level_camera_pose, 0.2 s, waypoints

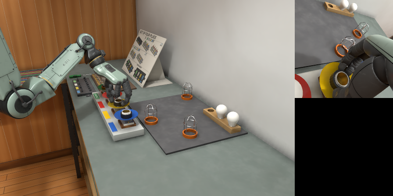R -134 422 972, 0 100 1, 90 0 -43, 40, tips 18 27 149, 30 86 149, 8 86 150, -13 50 68. Base. Camera 512, -1 39 92, 100 3 0
R467605493500600501590500457040t500500500i500500500m500500500r500500500 B500500500

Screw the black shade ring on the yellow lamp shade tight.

R467605493500600500590500457041t501499500m500501500
